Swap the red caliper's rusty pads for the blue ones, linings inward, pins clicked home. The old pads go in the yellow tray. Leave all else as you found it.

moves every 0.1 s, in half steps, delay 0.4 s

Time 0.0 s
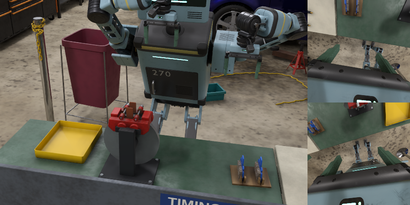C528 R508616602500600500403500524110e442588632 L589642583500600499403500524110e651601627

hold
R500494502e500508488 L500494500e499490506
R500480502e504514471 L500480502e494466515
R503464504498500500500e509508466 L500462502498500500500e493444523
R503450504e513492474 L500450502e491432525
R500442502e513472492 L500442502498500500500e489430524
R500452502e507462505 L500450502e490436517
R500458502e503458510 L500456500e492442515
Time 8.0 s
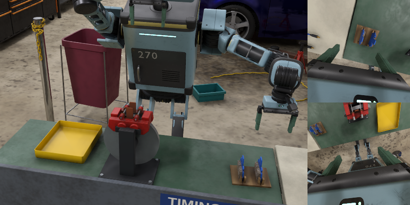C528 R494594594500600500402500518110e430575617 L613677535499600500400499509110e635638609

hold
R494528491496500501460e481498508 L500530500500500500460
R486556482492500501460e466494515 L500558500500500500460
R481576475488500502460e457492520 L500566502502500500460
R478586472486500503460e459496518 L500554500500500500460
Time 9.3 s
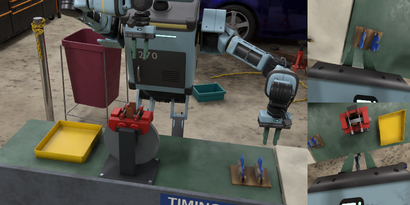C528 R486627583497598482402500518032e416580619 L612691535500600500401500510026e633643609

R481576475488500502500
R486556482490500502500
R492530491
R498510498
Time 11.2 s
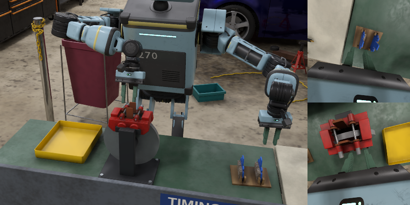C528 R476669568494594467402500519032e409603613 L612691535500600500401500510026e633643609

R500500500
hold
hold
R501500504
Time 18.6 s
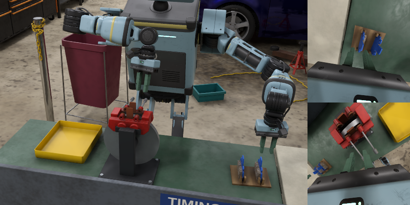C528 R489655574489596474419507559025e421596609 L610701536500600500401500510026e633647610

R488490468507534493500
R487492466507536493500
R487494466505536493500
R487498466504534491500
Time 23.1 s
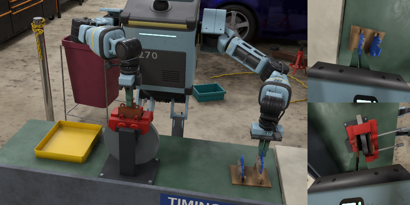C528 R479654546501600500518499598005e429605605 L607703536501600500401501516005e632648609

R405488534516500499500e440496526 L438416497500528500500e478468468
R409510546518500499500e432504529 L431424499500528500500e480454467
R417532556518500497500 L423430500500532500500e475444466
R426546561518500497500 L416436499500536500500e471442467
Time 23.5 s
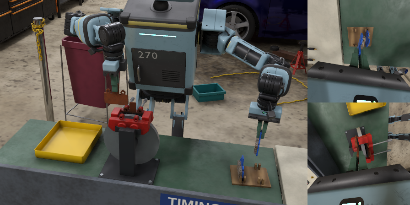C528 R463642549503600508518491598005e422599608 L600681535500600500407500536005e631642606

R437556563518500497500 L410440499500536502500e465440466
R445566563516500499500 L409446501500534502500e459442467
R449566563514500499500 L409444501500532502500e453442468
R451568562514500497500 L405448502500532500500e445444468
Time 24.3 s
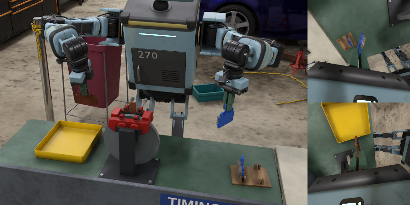C528 R432660573506595531517468593005e393607622 L564653535500600500435500576004e617620591

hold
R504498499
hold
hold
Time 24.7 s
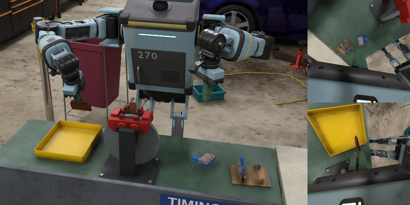C528 R423674584508591540516459590005e384615630 L546645535501600500452500588000e604610585

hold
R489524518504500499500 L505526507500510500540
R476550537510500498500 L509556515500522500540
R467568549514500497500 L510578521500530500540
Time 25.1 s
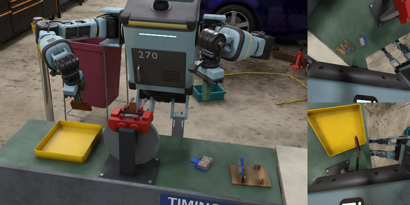C528 R424673584508591541516459590005e384616630 L546645535500600500452500588000e603610585

R461572554514500497500 L510582522500536500540
R460578558514500497500 L513588526500538500540
R462576556514500497500 L513590526500536500540e532534516
R466566547514498499500 L513590524500536500539
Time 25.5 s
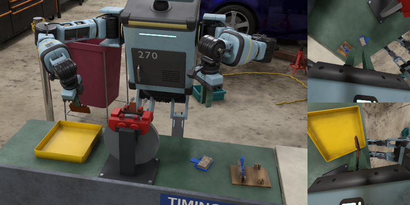C528 R421681589509589545516455588005e382618632 L548653538501600500462500592029e606613585

R474550537510498500500 L513588524500536502500
R488528521 L513590524500536502500
R495508507502500500500 L515590524500538500500
L515590526500538500500
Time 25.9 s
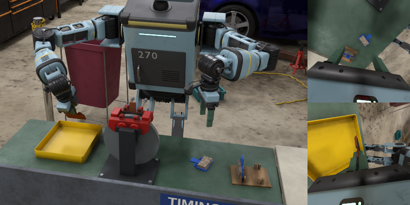C528 R412697601510584554515445582005e378626638 L550673543501600500489500599087e612622588

L513590524500536500500e513528514
L511590524500536500500e510526512
L513586524500536500500
L512574520500530500500
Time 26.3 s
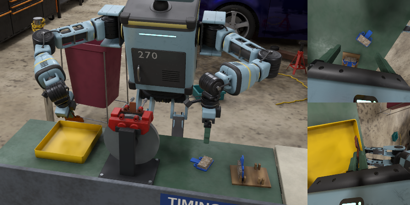C528 R409703605510582557514443581005e377630640 L553695549500600500521500598104e618632592

L509556515500522500500
L504532509500512502500
hold
L500500500
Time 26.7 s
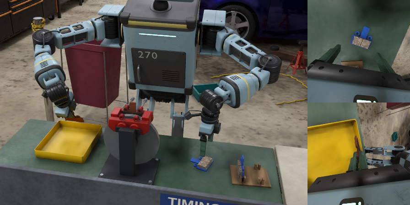C528 R409703605510582557514443581005e377630640 L556713554500600500546500589104e619639595

hold
hold
hold
hold
R500514500 L496528503
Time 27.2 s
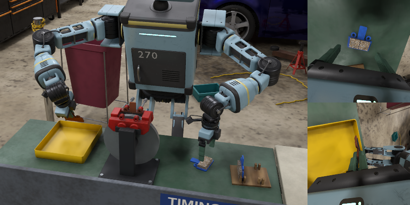C528 R409703605510582557514443581005e377629640 L556717556500600500550500586104e620640595

R500528500 L495554505
R500536500e506510491 L495558507500502498500
R502534500 L498544502
R500532500 L498538502
R500532500 L500532500
R500532500 L500520500
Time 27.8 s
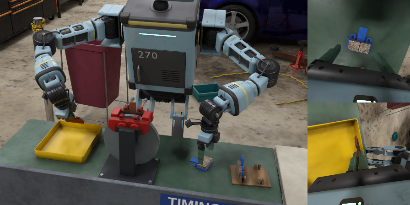C528 R409707605510582557514442580005e378631639 L555725556500600500550500586104e618644595

R500530500 Le498496498
R500518500
hold
R500500498
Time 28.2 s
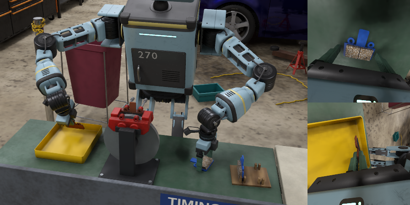C528 R410714605510582557514442581005e379635637 L555732557500600500551500586103e616647595

L500504500502500500487
hold
hold
hold
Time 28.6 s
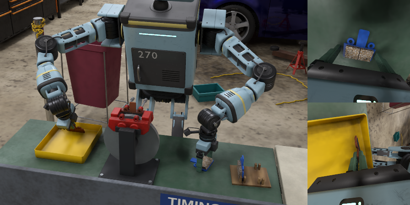C528 R410718605510582557514442581005e380636637 L555732557500600499551501586104e616647595

hold
L503504504502500500491
hold
hold
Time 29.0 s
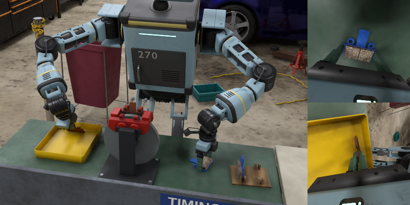C528 R409718605510582557514443581005e380636637 L555732556499600499551501586091e616647595

hold
hold
L502504502502500500490
hold
hold
R500500500500500500521
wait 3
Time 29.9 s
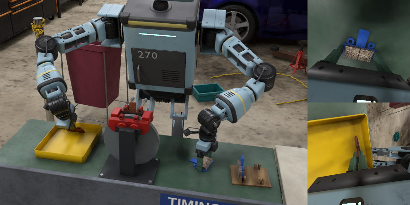C528 R409718605510582557514443581005e380636637 L555732556499600499551501586089e616647595

R499496486 L502490502
R497490462 L502462502
R504476446500504500508 L496438499500496502500
R521458449502512498500 L490432502501492508500
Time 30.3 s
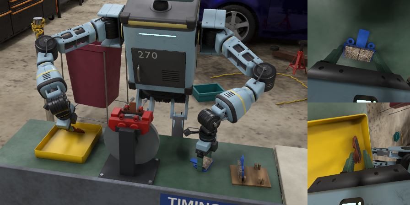C528 R409718605510582556514443581026e380636637 L555732556499600499551501586089e616647595

R539440458502520498500 L482432503501486516500
R551426460502524498500 L478430504502480522500
R557418459504526497500 L472430505503476526500
R560418460504526497500e516468477 L470432504503476528500e525478514
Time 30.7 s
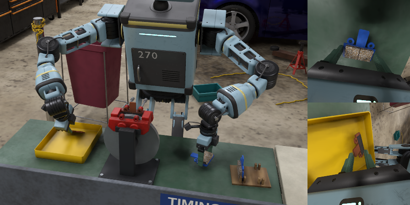C528 R410714596512582557516442580034e383636633 L555724557499600500549501587089e618644595

R560418460504528497500e514466479 L470432504503476528500
R562418462504526497500e517470481 L470432504503476526500
R562420464504526497500e517472483 L468434504505476526500
R567420465501526496500e519470482 L466432504503478526500
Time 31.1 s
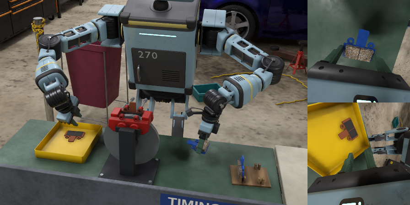C528 R421698588523580555529440575034e386631628 L550709558481598500535506594089e623640598

R567422467503526495500 L464434505503478526500
R569422469504526497500 L464432503503476526500
R572428470504528497500 L466436504503476526500
R578428469501528496500 L466434504503476528500
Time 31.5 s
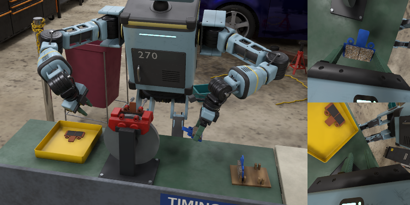C528 R435680579535578551542438566034e390624624 L543694558463593498516508598089e628636601

R582432470503526495500 L464434505503476528500
R586440472504526497500 L464434503503476526500
R592450470504528497500e535472479 L468438502502480524500
R596458470501528496500 L474450503502484520500
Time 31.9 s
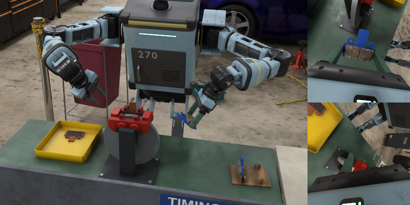C528 R450663572547576544553435555034e394618620 L535680559446584492496508600089e631633604

R598466469501528496500 L484466501500488512500
R602472469504528497500 L492484501501494506500
R602478469504526497500 L498496500
R604482468501526496500
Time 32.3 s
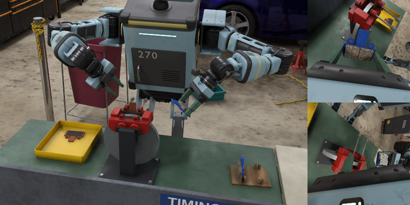C528 R470650566557574536561433542034e401612615 L528666560433573484479502598089e633632605

R597490474501524496500
R582498482502520498500e544490484
R568514491500514498500e534496487
R553528500
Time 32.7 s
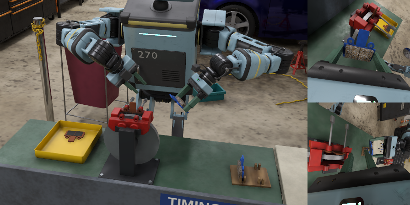C528 R492644559565572525567431527034e412609610 L526663560431570481475501597089e633632606

R536528505
hold
R502504502500500500500
R498500500
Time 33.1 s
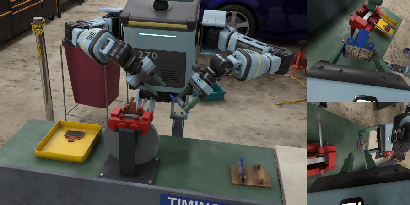C528 R511646556569571517568429518034e423609605 L526663560431570481475501597089e633632606

hold
hold
hold
hold
R517508503
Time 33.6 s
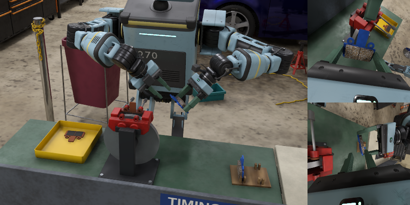C528 R513648557569571517568429518034e424610605 L526663560431570481475501597089e633632606

R532516506498502498500
R536522507
R527522505
R523524506
R522524506
R515514503
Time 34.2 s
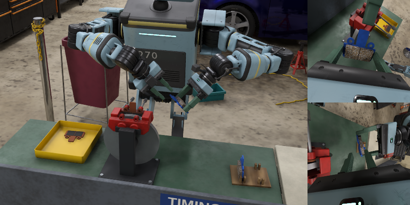C528 R516650557569570517568429518034e425611604 L526663560431570481475501597089e633632606

hold
hold
R498500500500500500466
hold
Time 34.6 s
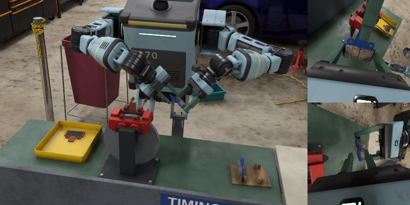C528 R522655558569570516568429518034e428613603 L526663560431570481475501597089e633632606

hold
hold
hold
hold
hold
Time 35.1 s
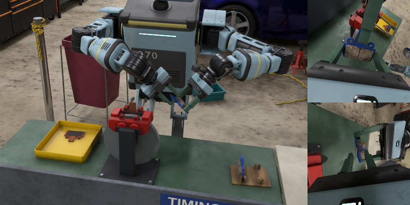C528 R522656558569570516568429518034e429613603 L526663560431570481475501597089e633632606

R500500500
hold
hold
L500500500498500500512
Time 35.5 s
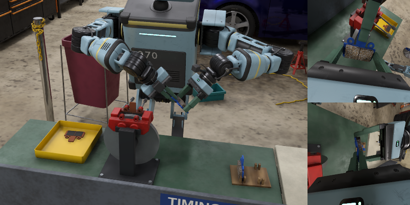C528 R522656559569570516568429518005e429613603 L526663560431570482475501597089e633632606

hold
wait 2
L511490504
L530470509
L547460510500504498500
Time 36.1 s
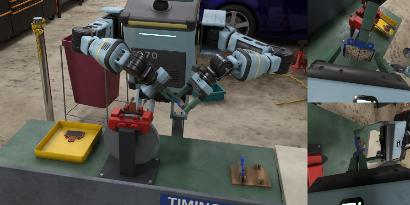C528 R522656559569571516568429518005e429613603 L526663560431570481475501597101e633632606

L551470509497512494500
R494494499498494502500 L549484503495520493500
R483486495493488505500 L549498499492528489500
R475476488489480508500 L548506495490534488500e508490509
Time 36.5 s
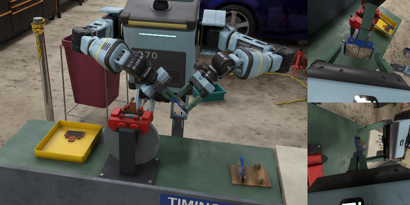C528 R522656558569571516568429518005e429613603 L531659561431570481475502597101e637629610

R467468488486474513500 L548510495490536488500
R463464487485472515500 L550512493488534488500
R461462485485472515500 L551516490487534486500
R461468487485472515500 L547522489489534486460
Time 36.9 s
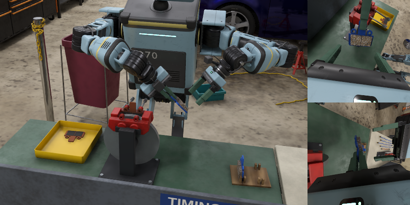C528 R521655558567573517569431522005e429612603 L540656562433573488489507599101e640628613

R461468485484472513500 L541524488489534486460
R463468485484472513500 L537524489489534486460
R463470487485472515500 L537526489487534486460
R465474488485472515500 L536530487488534488460
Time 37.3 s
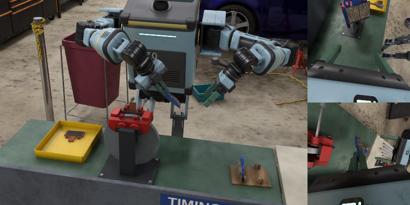C528 R513648555554581521569442544005e434606603 L551659560438579498516515598101e641627614

R465478486485472515500 L536532485490532488470
R458478483485470515500 L534534484489532486500
R448476481485470515500 L534536484487534486500
R442480482485472515500 L534536484487534486500e489498486
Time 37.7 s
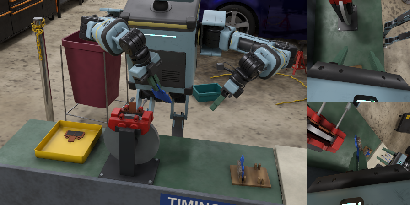C528 R504641552540589521563457564005e439601604 L560665557448585506542520588056e639628612

R446490484485472515500 L534536484489534486500
R451504489485472515500 L533536482489534486500
R456514492485472515500 L533540482490534488500
R463524497485472515500 L531538480488532488500
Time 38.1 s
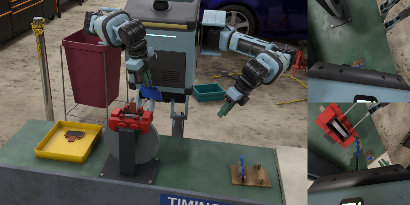C528 R495637549525595517551472582005e442597605 L568672554458590510565522573026e637630610

R472532503485472515500 L529538480487532486500
R481538506488478510500e469496506 L529538480489534486500
R489542504493488505500 L529540480489534486500
R494532503498494502500 L527540481487534486500
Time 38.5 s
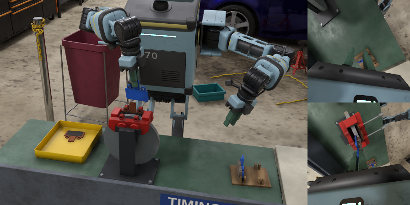C528 R484637546511599509534488593005e438594606 L575680550471595512583519552026e635631607

R498514502 L527540479487534486500
L528540478490532488500
L528540478490532488500
L525536481490530488500
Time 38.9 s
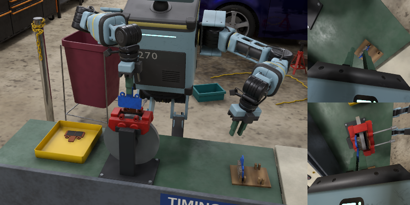C528 R479647547501600501519499598005e431595607 L582690545485598509596512524026e632633605

L519528484490524490500e498500500
L512518490493516493500
hold
hold
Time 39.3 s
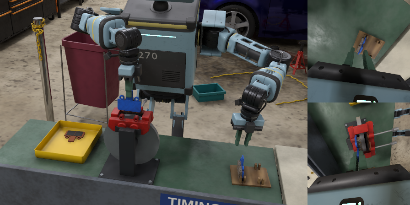C528 R479648547501600501518499598005e431595607 L587698540495600504600505501026e631635604

hold
hold
hold
R500514500499500496500
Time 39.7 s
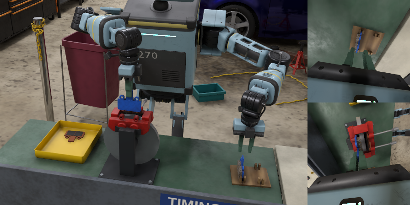C528 R479648547501600501518499598005e431595607 L590702538500600500599499488026e631635604

R500528498499500494500
R500532498
R499526496
R500524498
R500524498
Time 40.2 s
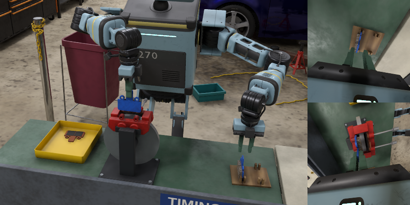C528 R479650547503600500518499598005e429597607 L590702538500600499599500489026e631635604

R500526498
R500528500
R500532502
R500532502
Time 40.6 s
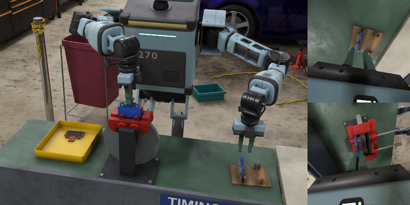C528 R479655546504600500518499598005e429599606 L590702538500600499599500489026e631635604

R500528502
R500522502
hold
R500506500
